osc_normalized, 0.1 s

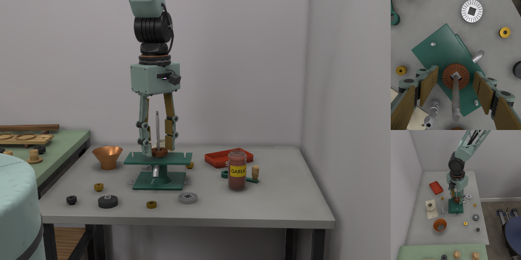R 444 -683 122, 0 0 -100, -2 100 0, 73. Base. Camera -550 45 512, 72 -64 -27, -66 -75 -1

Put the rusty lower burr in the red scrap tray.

[0.000, 0.000, 0.000, 0.000, 0.000, 0.000, 0.63, 0.000, 0.000, 0.000]
